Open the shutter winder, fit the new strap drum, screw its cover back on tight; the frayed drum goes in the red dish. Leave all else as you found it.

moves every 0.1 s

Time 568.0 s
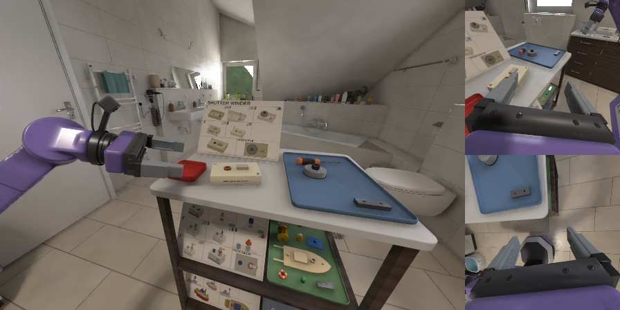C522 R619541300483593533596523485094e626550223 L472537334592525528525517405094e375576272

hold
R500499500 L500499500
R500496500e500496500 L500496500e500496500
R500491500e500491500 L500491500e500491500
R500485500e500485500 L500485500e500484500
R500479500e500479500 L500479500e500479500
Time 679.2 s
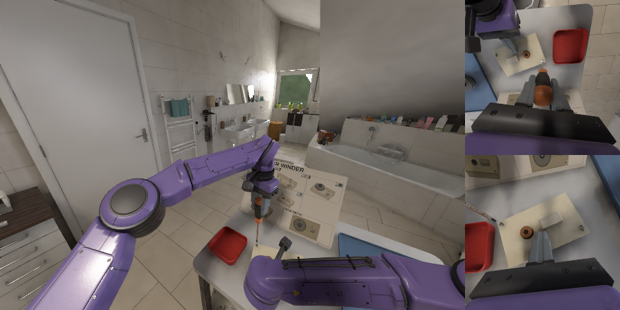C522 R537636334534574557586500449000e596571283 L524596357500600500432500574029e455553310

hold
R500503500
R500505500
R500507500
R500507500
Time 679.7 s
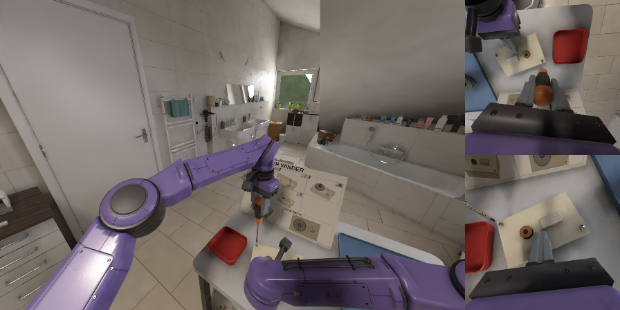C522 R537637335534574558586500449000e596572283 L524596357500600500432500574029e455553310

hold
hold
L500501501500499500500
R500508500 L501503501500495500500
R500509500 L501506501500489500500
R500510500 L501509501500485500500
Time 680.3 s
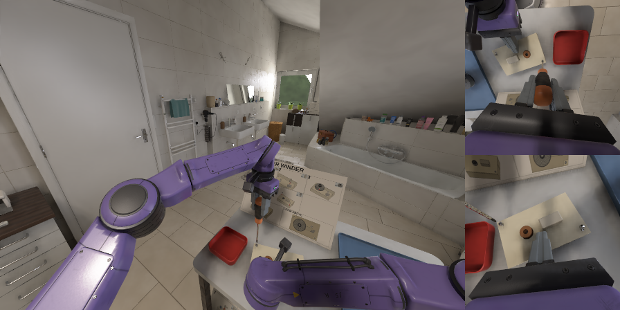C522 R537637335534574558586500449000e596572283 L524596357500600500430500572029e455553310

L501512501500484500500
L500512501500488500500
L500512503499498500500
L500508503499522500500
L500505501499548500500
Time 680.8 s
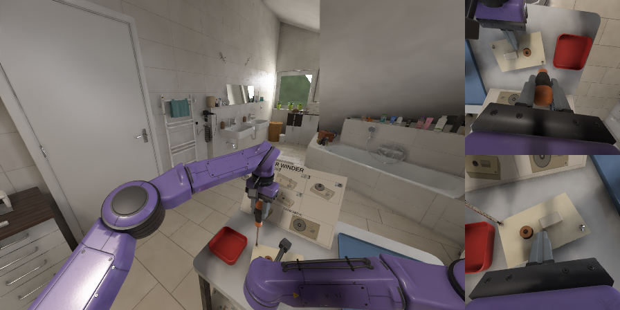C522 R537637335535573559586500449000e596572284 L524600357500600501421500561029e454555312

L500504500500567500500
L500504502499576500500
L500504502499579500500
L501504502499580501500
L500504501500579500500
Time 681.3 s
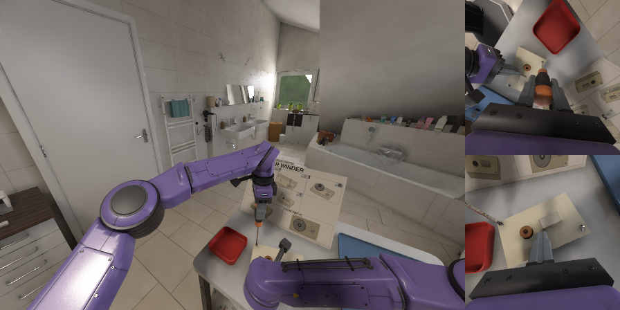C522 R537637335535573559586500449000e596572284 L524600357500600501512499599029e454554311

L500504501500579500500
L500504502499579500500
L500504502499580500500
L501504502499580501500
L500504502499579500500
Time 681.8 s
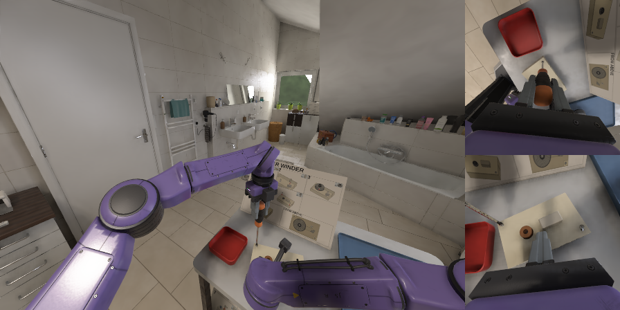C522 R537637335535573559586500449000e596572284 L524600357500600501594500534029e454553311

L500504502499579500500
L500504502499579500500
L501504502499580500500
L501504502499580500500
L501504502499579500500
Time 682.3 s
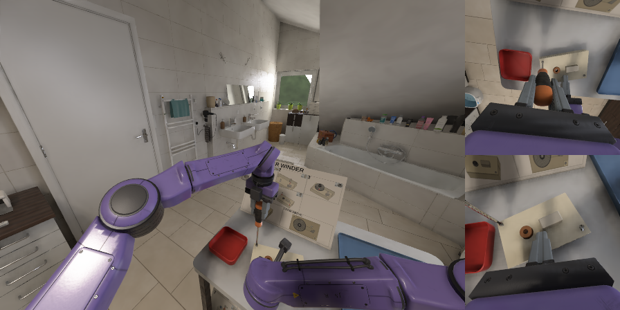C522 R537637335535573559586500449000e596572284 L524600357500600501573501432029e455553311

L501504502499579500500
L501504502499579500500
L501504502499580500500
L501504501499580500500
L501504501499579500500
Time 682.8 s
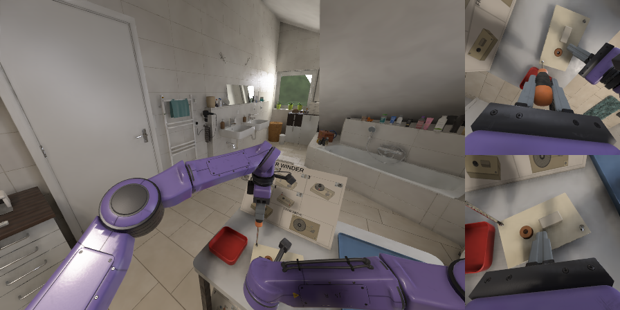C522 R537637335535573559586500449000e596572284 L524600357499600501483501401029e455552310

L500504501499579500500
L501504503498579500500
L500504503498580500500
L501504503498576500500
L501504502499555500500
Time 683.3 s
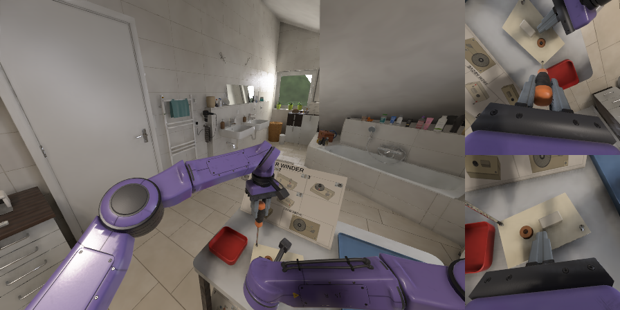C522 R537637335535573559586500449000e596572284 L524600357500600501405500470029e455552310

L501504502499531500500
R500510500
hold
hold
hold
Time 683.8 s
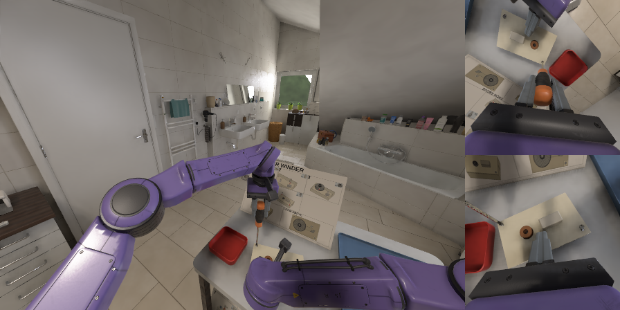C522 R537637335535573559586501449000e596572284 L524600357500600501400500507029e456552310

L499504502499476499500
L499504501500452499500
L499504500500431499500
L500504502499424500500
L501504502499422500500
